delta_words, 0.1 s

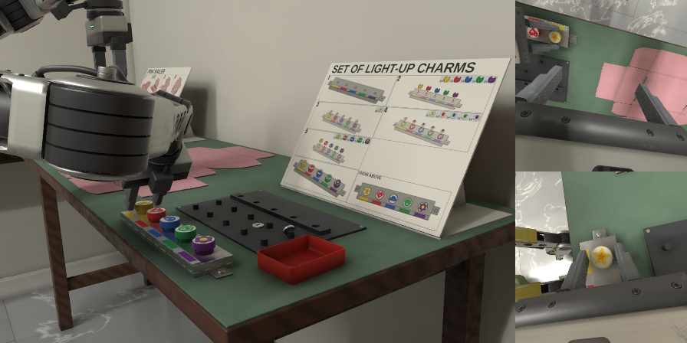R -209 229 820, -36 76 54, 83 0 55, 40. L -281 30 938, 0 100 0, -55 0 84, 110. Base. Camera 1051, -1 22 98, 100 3 0

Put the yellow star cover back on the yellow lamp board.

R right 1 up 1 away 1 tipaway 0 open 4 L right 0 B500500500
